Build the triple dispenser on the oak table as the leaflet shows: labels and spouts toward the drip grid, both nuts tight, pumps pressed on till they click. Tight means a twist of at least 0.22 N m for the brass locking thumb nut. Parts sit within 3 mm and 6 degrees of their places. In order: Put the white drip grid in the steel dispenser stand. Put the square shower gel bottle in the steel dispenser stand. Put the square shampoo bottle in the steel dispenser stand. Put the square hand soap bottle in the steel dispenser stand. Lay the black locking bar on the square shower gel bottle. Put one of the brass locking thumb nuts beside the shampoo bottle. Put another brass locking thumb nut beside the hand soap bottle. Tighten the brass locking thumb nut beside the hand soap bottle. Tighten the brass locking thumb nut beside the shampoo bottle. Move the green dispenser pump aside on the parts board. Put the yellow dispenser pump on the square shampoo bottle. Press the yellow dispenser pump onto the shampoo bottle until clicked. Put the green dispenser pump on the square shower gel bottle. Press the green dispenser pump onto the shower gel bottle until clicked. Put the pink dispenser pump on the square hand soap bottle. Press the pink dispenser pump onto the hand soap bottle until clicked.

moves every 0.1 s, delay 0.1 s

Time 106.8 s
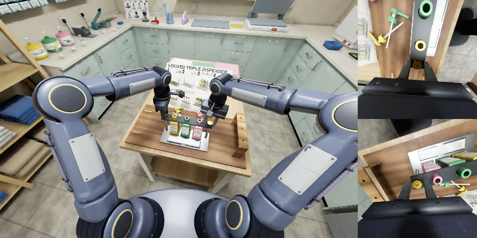C550 R539628351499600500405499531034e587549292 L481628364500600500491500400034e436547304

L500499499500489500500
R500499499
R500499499501500500495 L499499499500501500495
hold
L500500499
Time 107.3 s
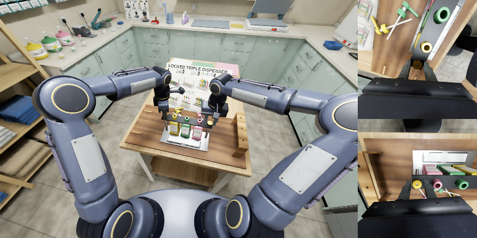C550 R539628351499600500401499513034e588550293 L481628364500600500509500400034e437546303

hold
R499499499500501500495
L500499499500500500495
R499499499500500500495
L499499499500500500495
